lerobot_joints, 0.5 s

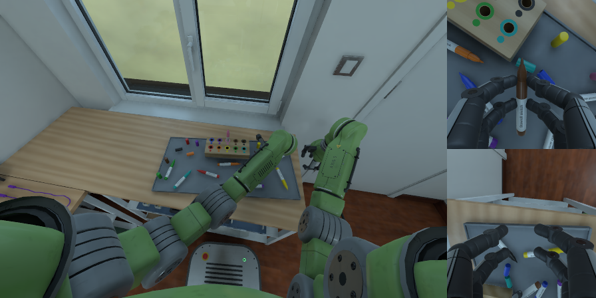R joints 23 -15 83 47 138 130 -68, 520 -360 133, 21 0 -98, -98 0 -21, 34, tips 18 -25 146, 18 25 147, -18 25 147, -18 -25 147. L joints -45 22 40 43 122 117 -54, 548 -146 87, 35 12 -93, 54 -84 9, 9, tips 18 13 146, 18 -13 147, -18 -12 146, -18 13 146. Torso joints 634. Base. Camera 107 3 732, 60 4 -80, 7 -100 0
{"right_j1.pos": 22.8, "right_j2.pos": -15.0, "right_j3.pos": 82.6, "right_j4.pos": 47.0, "right_j5.pos": 137.8, "right_j6.pos": 130.1, "right_j7.pos": -68.1, "right_grip.pos": 27, "right_thumb_x.pos": 18.4, "right_thumb_y.pos": -25.2, "right_thumb_z.pos": 146.4, "right_index_x.pos": 18.4, "right_index_y.pos": 25.2, "right_index_z.pos": 146.8, "right_middle_x.pos": -18.4, "right_middle_y.pos": 25.3, "right_middle_z.pos": 146.8, "right_ring_x.pos": -18.4, "right_ring_y.pos": -25.2, "right_ring_z.pos": 146.8, "left_j1.pos": -44.6, "left_j2.pos": 21.6, "left_j3.pos": 40.4, "left_j4.pos": 43.2, "left_j5.pos": 121.7, "left_j6.pos": 116.5, "left_j7.pos": -54.1, "left_grip.pos": 8, "left_thumb_x.pos": 18.4, "left_thumb_y.pos": 12.8, "left_thumb_z.pos": 146.0, "left_index_x.pos": 18.4, "left_index_y.pos": -12.7, "left_index_z.pos": 146.6, "left_middle_x.pos": -18.4, "left_middle_y.pos": -12.2, "left_middle_z.pos": 146.4, "left_ring_x.pos": -18.4, "left_ring_y.pos": 13.3, "left_ring_z.pos": 146.0, "t1.pos": 633.7, "forward.pos": 0.0, "left.pos": 0.0, "turn_left.pos": 0.0}

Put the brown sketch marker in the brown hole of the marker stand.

{"right_j1.pos": 22.8, "right_j2.pos": -14.9, "right_j3.pos": 82.5, "right_j4.pos": 47.0, "right_j5.pos": 137.8, "right_j6.pos": 130.0, "right_j7.pos": -68.0, "right_grip.pos": 28, "right_thumb_x.pos": 18.4, "right_thumb_y.pos": -25.7, "right_thumb_z.pos": 146.5, "right_index_x.pos": 18.4, "right_index_y.pos": 25.6, "right_index_z.pos": 146.9, "right_middle_x.pos": -18.4, "right_middle_y.pos": 25.6, "right_middle_z.pos": 146.9, "right_ring_x.pos": -18.4, "right_ring_y.pos": -25.6, "right_ring_z.pos": 146.9, "left_j1.pos": -45.4, "left_j2.pos": 5.9, "left_j3.pos": 38.8, "left_j4.pos": 58.3, "left_j5.pos": 97.9, "left_j6.pos": 84.0, "left_j7.pos": -42.1, "left_grip.pos": 0, "left_thumb_x.pos": 18.4, "left_thumb_y.pos": -3.5, "left_thumb_z.pos": 137.8, "left_index_x.pos": 18.4, "left_index_y.pos": 12.4, "left_index_z.pos": 133.3, "left_middle_x.pos": -18.4, "left_middle_y.pos": 12.2, "left_middle_z.pos": 134.0, "left_ring_x.pos": -18.4, "left_ring_y.pos": -9.7, "left_ring_z.pos": 135.0, "t1.pos": 633.6, "forward.pos": -0.1, "left.pos": 0.0, "turn_left.pos": 0.0}
